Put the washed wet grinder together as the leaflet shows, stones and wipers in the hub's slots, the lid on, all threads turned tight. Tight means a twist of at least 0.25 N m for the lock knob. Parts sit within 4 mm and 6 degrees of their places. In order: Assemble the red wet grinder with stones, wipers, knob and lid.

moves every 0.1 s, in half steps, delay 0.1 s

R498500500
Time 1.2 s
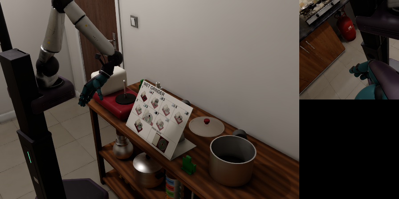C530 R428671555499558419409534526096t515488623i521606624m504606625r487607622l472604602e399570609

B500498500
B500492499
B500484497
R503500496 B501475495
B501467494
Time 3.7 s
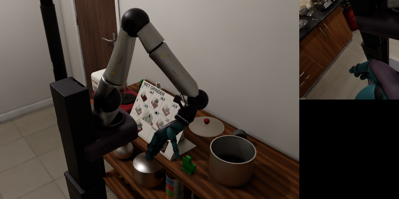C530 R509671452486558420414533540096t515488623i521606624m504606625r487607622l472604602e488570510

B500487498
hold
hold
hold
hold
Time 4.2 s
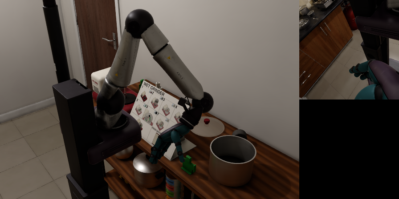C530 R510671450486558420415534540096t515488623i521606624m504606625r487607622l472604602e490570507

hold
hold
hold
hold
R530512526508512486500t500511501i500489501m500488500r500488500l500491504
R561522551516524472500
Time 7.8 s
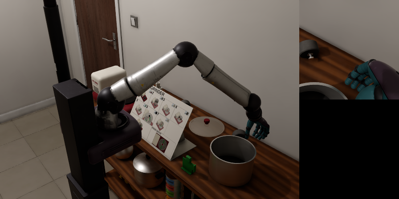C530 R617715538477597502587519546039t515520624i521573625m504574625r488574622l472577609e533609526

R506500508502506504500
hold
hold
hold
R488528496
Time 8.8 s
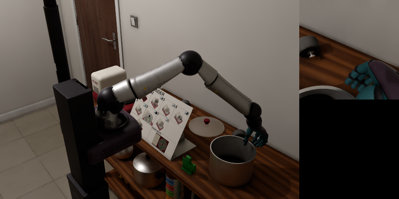C530 R615729539475597503587521544039t515520624i521573625m504574625r488574622l472577609e537617525

R494576498
R496564500
R498540500
hold
hold
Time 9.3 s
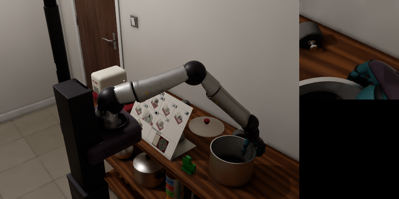C530 R614741539475597503587521544039t515520624i521573625m504574625r488574622l472577609e540625523

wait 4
R496496500
hold
hold
hold
Rt500505500i500496500m500495500r500495500l500495500
hold
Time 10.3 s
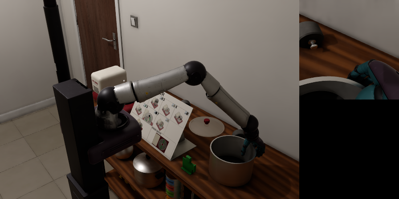C530 R614741539476597503588521544038t515520624i521573625m504574625r488574622l472577609e540625523

Ri500496500m500495500r500494500l500495500
Rt500504500i500496500m500495500r500494500l500495500
Ri500496500m500496500r500494500l500495500
Rt500504500i500496500m500495500r500494500l500495500
Rt500504500i500496500m500495500r500494500l500495500
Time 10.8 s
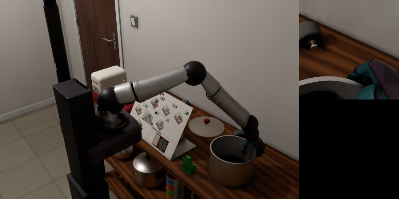C530 R614741539476597503588521544024t515527624i521566625m504566625r488564622l472568609e540625523

Rt500504500i500496500m500495500r500494500l500495500
Rt500504500i500496500m500495500r500494500l500495500
Rt499504500i500496500m500495500r500494500l500495500
Rt499504500i500496500m500495500r500494500l500495500
Rt500504500i500496500m500495500l500495500
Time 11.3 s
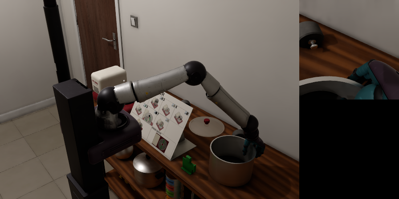C530 R614741539476597503588521544012t515532624i521561625m504558625r487555622l472560609e540625523

Rt500505500i500496500m500501500r500499499l500495500
Rt500505500i500495500m500501499l501496500
Rt500505500i500497500
Rt500505500i500500499
Rt500503499i500496499m500499500
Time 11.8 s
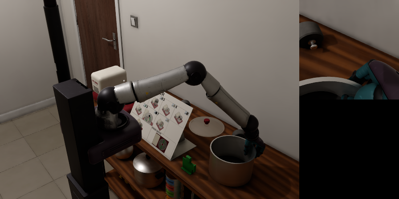C530 R614741539476597503588520544002t515540624i521556626m504558625r487553621l473553609e540625523

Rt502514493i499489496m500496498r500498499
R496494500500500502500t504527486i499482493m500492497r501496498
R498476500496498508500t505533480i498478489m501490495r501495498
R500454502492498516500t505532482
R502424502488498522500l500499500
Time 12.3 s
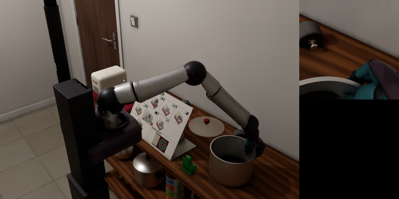C530 R614741539473596502587524544000t516543623i523555626m504556624r488553621l473553609e540625525

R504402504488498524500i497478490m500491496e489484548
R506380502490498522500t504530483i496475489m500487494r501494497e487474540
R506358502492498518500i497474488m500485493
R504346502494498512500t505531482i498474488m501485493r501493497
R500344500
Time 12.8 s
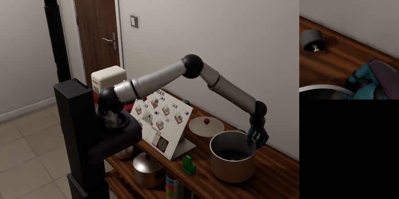C530 R615721539463593497583535544001t516545622i522560627m503561627r487556622l473552609e536616531

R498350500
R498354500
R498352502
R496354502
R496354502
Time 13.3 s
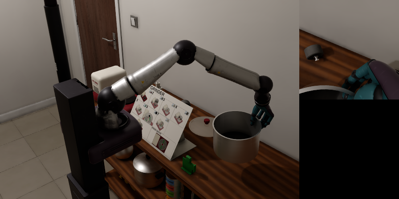C530 R615692539463593497583535544001t516545622i523560627m504562627r487556622l473552609e529603531

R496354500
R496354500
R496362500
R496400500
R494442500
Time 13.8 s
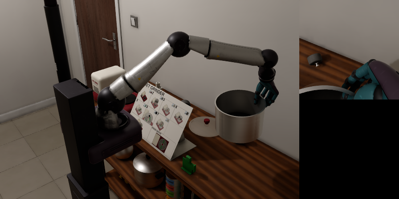C530 R615665539463593497583535544001t516545622i523560627m504562627r487556622l473552609e525596529

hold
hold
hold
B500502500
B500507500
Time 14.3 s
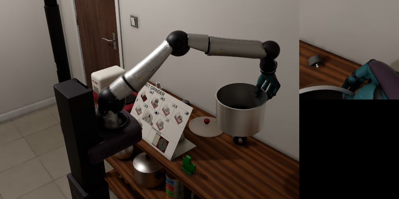C530 R615661539462593497583535544001t516545622i523560627m504562627r487556622l473552609e524596529

B500514500
B500521500
B500529500
R494490502 B500536500
R494492502494500512500 B500542500
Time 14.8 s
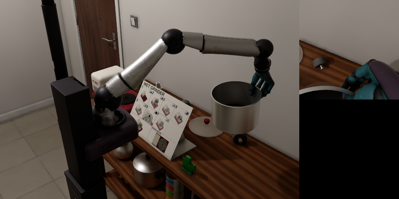C530 R610661545463593497583535544001t516545622i523560627m504562627r487556622l473552609e519595536

R494490500494500514500 B500548500
R494490500492500516500 B500553500
R494488500 B500558500
B500562500
B501566499
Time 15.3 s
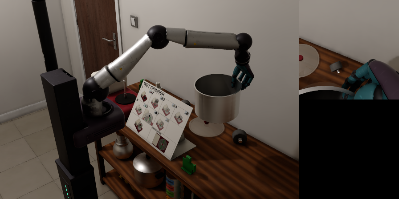C530 R591661569460591495581538544001t516545622i523560627m504562627r487556622l473552609e500598563

R494490500496500510500 B501568499
R494490500 B500570500
R494490500496500512500 B500572500
Re504508508 B500573500
Re504508508 B500572500
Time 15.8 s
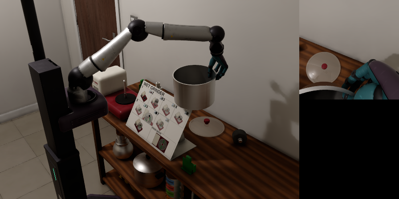C530 R568661599459591495581539543001t516545622i523560627m504562627r487556622l473552609e477598593

Re502506508 B500571500
Re500504508 B500569499
Re500504510 B500567499
Re500504510 B500563500
Re500504510 B500559500
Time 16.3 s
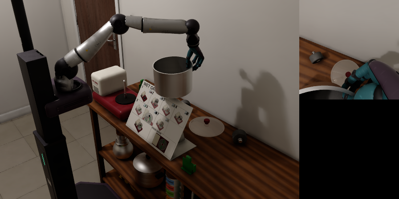C530 R545661628458591495581539543001t516545622i523560627m504562627r487556622l473552609e454599622

Re500504510 B501555500
Re500504510 B501550500
Re500504510 B500544500
Re500504510 B500538500
Re500504510 B500531500
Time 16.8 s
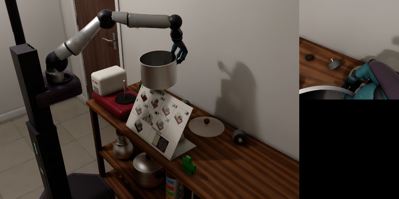C530 R528661650458591495581539543001t516545622i523560627m504562627r487556622l473552609e439599642

Re500504510 B500524500
Re500504510 B500517500
Re500504510 B500510500
Re500504510
R496490496e500504510
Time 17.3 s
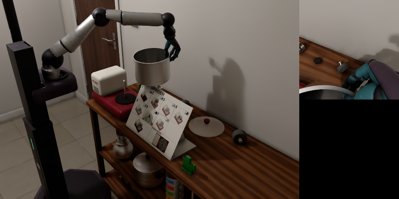C530 R522661658458591495581539543001t516545622i523560627m504562627r487556622l473552609e434599649

Re500504510
Re500504510
Re500504510
Re500504510
Re500504510
